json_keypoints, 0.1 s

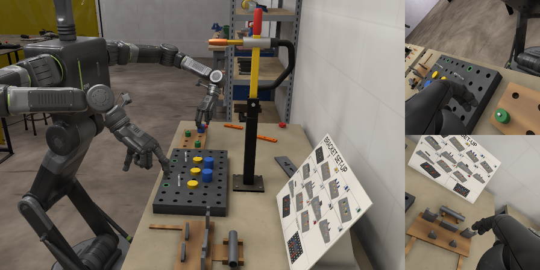R 461 -381 222, 0 0 -100, 100 0 0, 96, tips 15 -12 123, 24 105 124, 6 106 125, -10 40 66, -22 39 60. L 427 321 93, 2 -1 -100, 29 96 0, 46, tips 15 -16 125, 24 -77 126, 7 -78 126, -10 -40 66, -22 -39 59. Base. Camera 834 -1127 670, -25 89 -39, 96 28 0
{"right": {"points": [461.7, -381.1, 342.2, 403.4, -381.1, 222.3, 519.4, -381.1, 222.0], "thumb": [15.1, -12.3, 123.0], "index": [23.9, 105.4, 124.4], "middle": [5.9, 106.3, 125.3], "ring": [-9.9, 40.0, 66.0], "little": [-21.6, 38.6, 59.9]}, "left": {"points": [425.1, 322.2, 213.1, 436.7, 353.0, 93.0, 417.5, 289.4, 93.2], "thumb": [14.9, -16.0, 124.5], "index": [24.2, -77.4, 125.9], "middle": [6.6, -77.5, 125.6], "ring": [-9.6, -40.4, 65.7], "little": [-21.6, -38.6, 59.5]}, "base": [0.0, 0.0, 0.000]}

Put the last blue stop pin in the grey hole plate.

{"right": {"points": [461.6, -380.7, 342.2, 403.2, -380.9, 222.4, 519.2, -380.8, 222.0], "thumb": [14.9, -12.0, 123.1], "index": [23.1, 105.6, 124.2], "middle": [6.0, 106.3, 125.3], "ring": [-9.5, 40.4, 65.6], "little": [-21.3, 38.6, 59.7]}, "left": {"points": [402.9, 385.8, 197.2, 415.5, 416.6, 77.2, 392.3, 354.1, 77.2], "thumb": [15.0, -15.9, 124.6], "index": [24.2, -78.0, 125.8], "middle": [6.2, -78.1, 125.6], "little": [-21.4, -38.6, 59.6]}, "base": [0.0, 0.1, 0.000]}
